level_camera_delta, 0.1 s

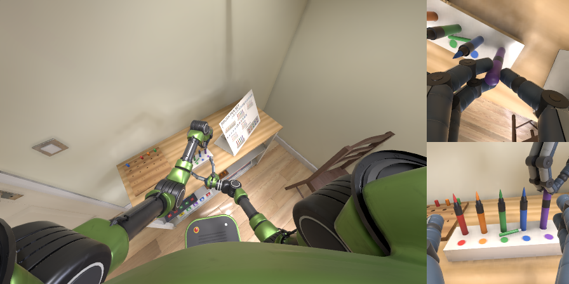R -74 807 348, -59 0 81, 81 0 59, 126, tips 0 -75 145, 12 74 147, -12 74 147. L -52 804 492, -9 99 -11, 55 14 83, 3, tips 0 10 144, 12 -14 146, -12 -8 145. Base. Camera 939, 0 84 54, 100 0 0

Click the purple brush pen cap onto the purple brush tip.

R500500500t500500500m500500500 L499502499500500500505t500503500i500497500m500497500 B500500500
